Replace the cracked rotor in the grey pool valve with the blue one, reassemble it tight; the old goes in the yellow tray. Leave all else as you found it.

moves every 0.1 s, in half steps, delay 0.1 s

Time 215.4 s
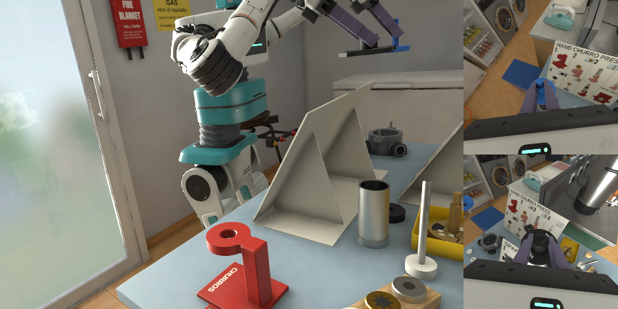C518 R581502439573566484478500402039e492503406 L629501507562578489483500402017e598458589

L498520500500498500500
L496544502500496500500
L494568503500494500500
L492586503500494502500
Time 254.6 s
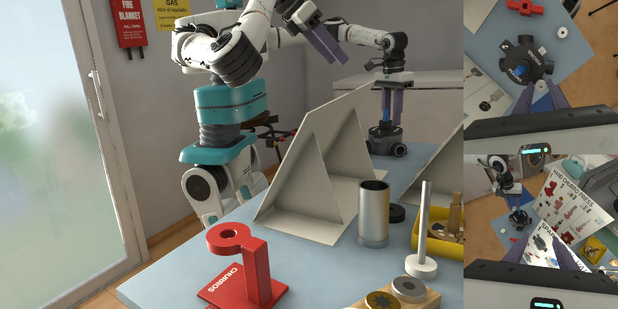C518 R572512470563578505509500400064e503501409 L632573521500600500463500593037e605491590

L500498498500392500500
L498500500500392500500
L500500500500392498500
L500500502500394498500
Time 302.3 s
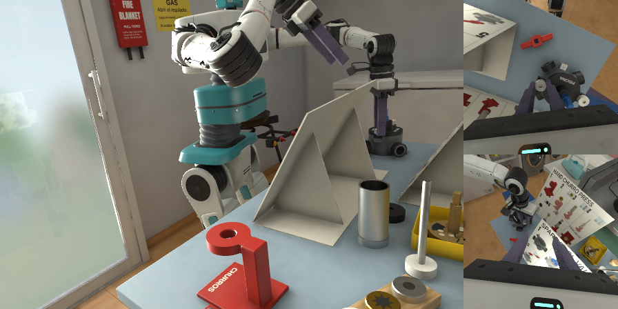C518 R572512470563578506509500400064e502501409 L612574498500600500524500597028e603494572

L500500500500528500500
L500500500500512500500
hold
hold
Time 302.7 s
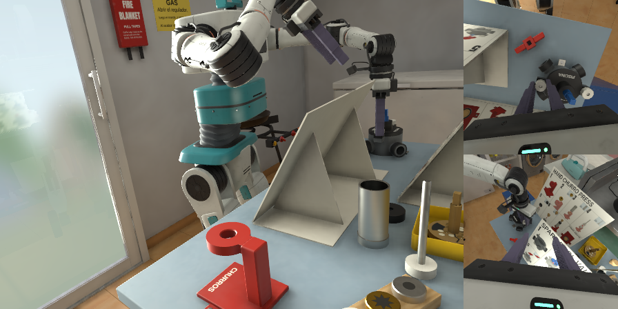C518 R572512470563578505509500400064e502501409 L612574498500600500539500592028e603494572

hold
hold
L500502500
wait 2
L500502500500524500500
L500502500500546500500
L500502500500550500500
L500502500500542500500
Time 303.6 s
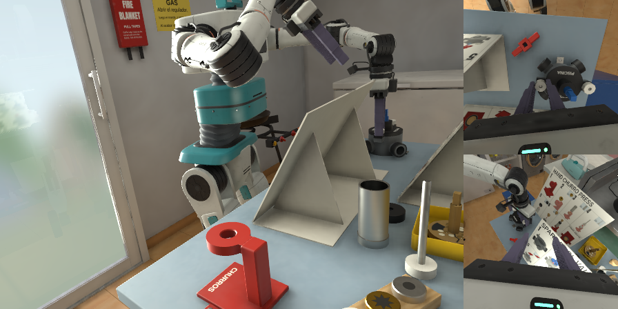C518 R572512470563578505509500400064e502501409 L612574498500600500553500585029e603494572

L500502500500524500500
hold
hold
L500502500500500500514
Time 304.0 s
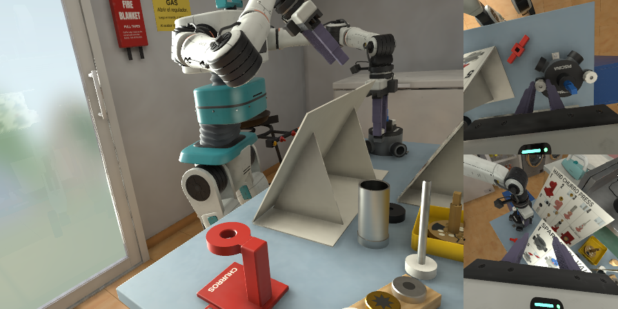C518 R572512470563578505509500400064e502501409 L612574498500600500569500573028e603494572

hold
hold
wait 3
L500500500500498500500
L500500500500482500500
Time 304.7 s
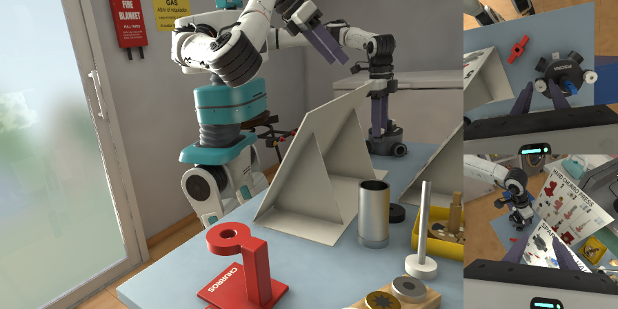C518 R572512470563578505509500400064e502501409 L612574498500600500569500573042e603494572

L500500500500464500500
L500500500500444500500
L500500500500426500500
L500500500500420500500
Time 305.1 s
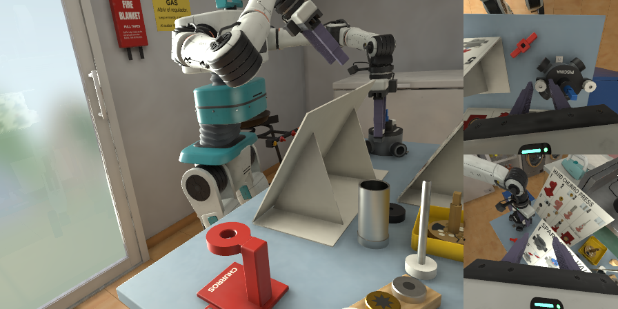C518 R572512470563578505509500400064e502501409 L612574498500600500547500588042e603494572

L500500500500420500500
L500500500500418500500
L500500500500420500500e500492500
L500500500500436500500
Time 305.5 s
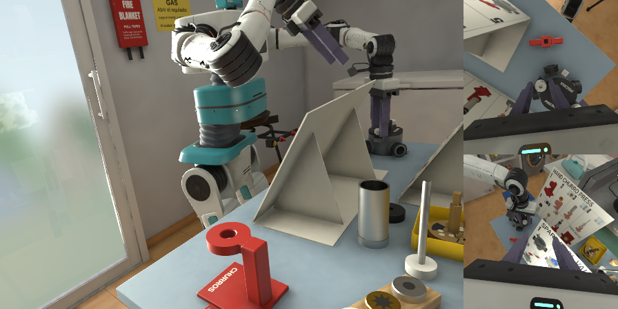C518 R572512470563578505509500400064e502501409 L612574498500600500487500599042e603495572

L500496500500456500514
L500480500500476500500
L498466500498490502500
L492466503497490506500
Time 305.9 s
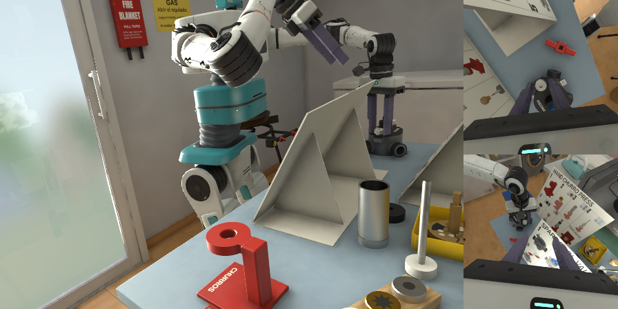C518 R572512470563578505509500400064e502501409 L612572498500600500452500588052e603493571

L487474506493484511500
L477482511492476513500
L470486514488472516500
L466488516486472516500
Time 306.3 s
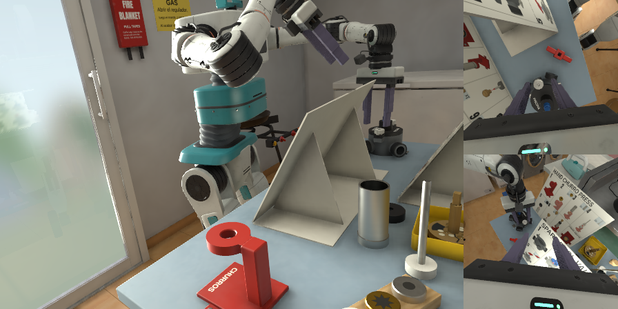C518 R572512470563578506509500400064e502501409 L609566499493600495442500581056e604491577

L466492516486472516500
L466496516486470516500
L466500516486470516500
L468502514484472514500
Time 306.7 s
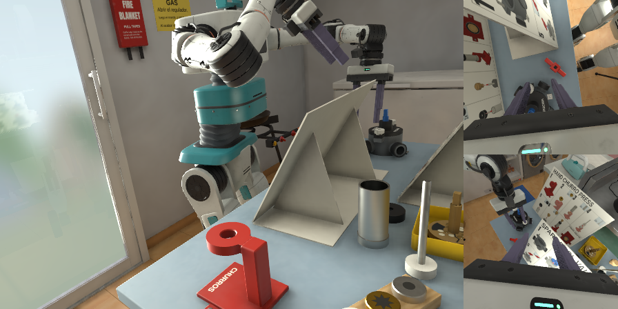C518 R572512470563578506509500400064e502501409 L601564503484597482425500566056e605493590

L468506514481472512500
L470508514481470510500
L472510514481470510500
L473512513481472510500
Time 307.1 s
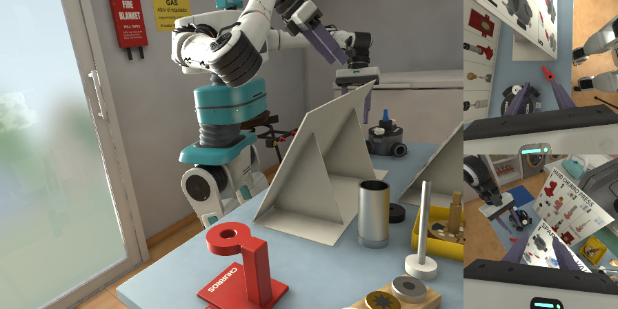C518 R572512470563578506509500400064e502501409 L594565506482592465412501547056e602497605

L475516513481472508500
L475518511481470506500
L477520511480470505500
L481522510480472505500
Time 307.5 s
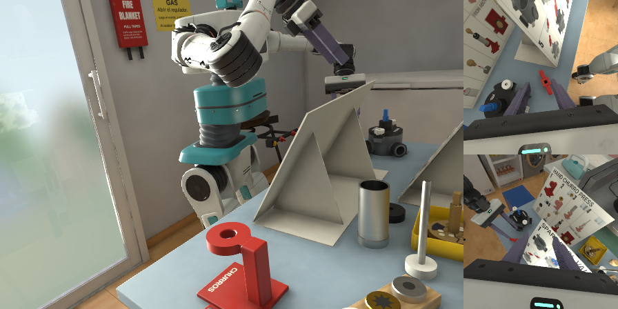C518 R572512470563578506509500400064e502501409 L588568509487584448403500525056e597502619

L485522510482474504500
L489518507486480502500
L492512503490486501500
L496506501494492501500
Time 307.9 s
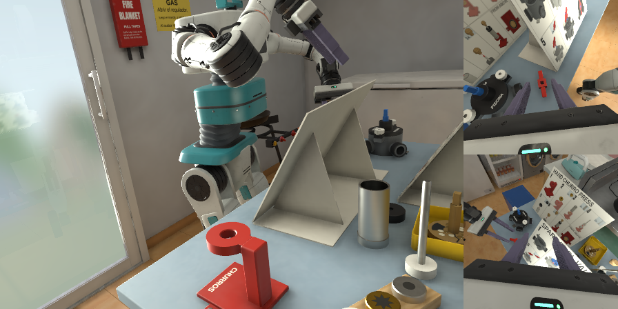C518 R572512470563578506509500400064e502501409 L585573511496576435400500506056e591506628

hold
hold
hold
L499516492e506504487
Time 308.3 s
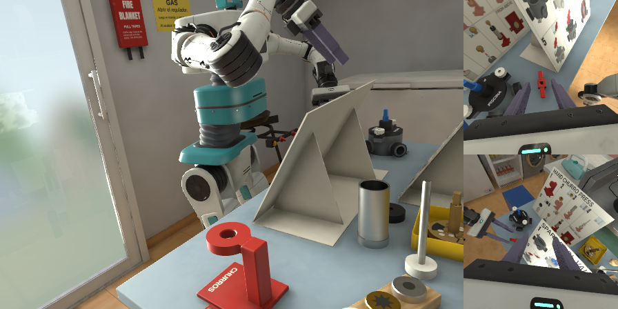C518 R572512470563578505509500400064e502501409 L584573511498574433400500502056e590508630

L500534482e511514474
L501546478
L499548476
L497542480
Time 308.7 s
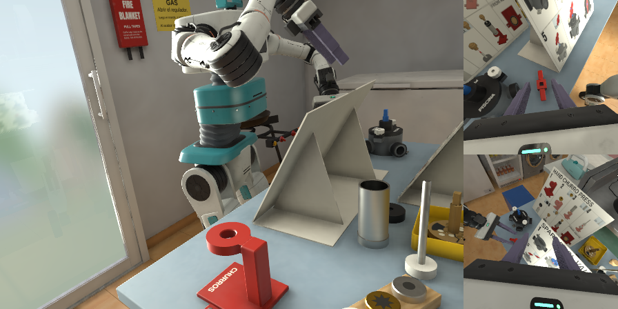C518 R572512470563578505509500400064e502500409 L584581507498574433400500503056e592511625

L500532484
L500526486
L500524488500500500466
L501516492
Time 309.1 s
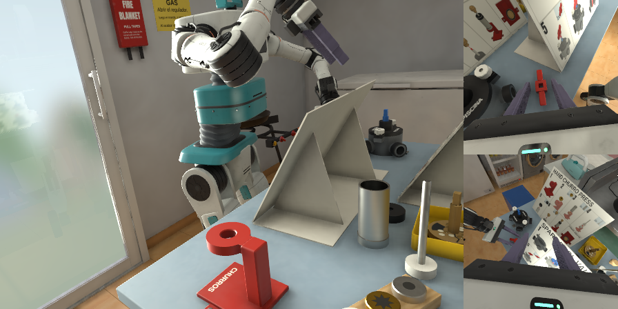C518 R572512470563578505509500400064e502501409 L584588503498574433400500503056e593516621

L500506498
L500502500
hold
hold
